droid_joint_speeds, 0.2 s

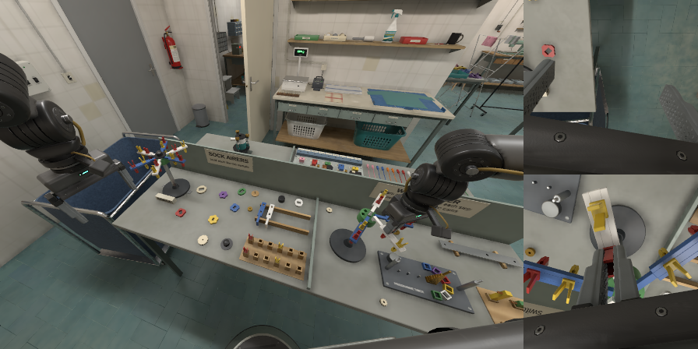R joints 123 68 -132 130 -74 2 139, 368 -432 1131, 0 0 -100, -15 99 0, 8. L joints 135 47 -126 119 -75 25 -151, 449 353 1270, 0 0 -100, -81 59 0, 110. Torso joints 922. Base. Camera 132 -8 1623, 72 -7 -69, -10 -99 0

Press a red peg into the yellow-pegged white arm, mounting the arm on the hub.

[-0.08, 0.00, -0.01, -0.01, 0.05, -0.07, -0.01, 1.00, 0.00, 0.00, 0.00, 0.00, 0.00, 0.00, 0.00, 0.00, 0.000, 0.000, 0.000, 0.00]
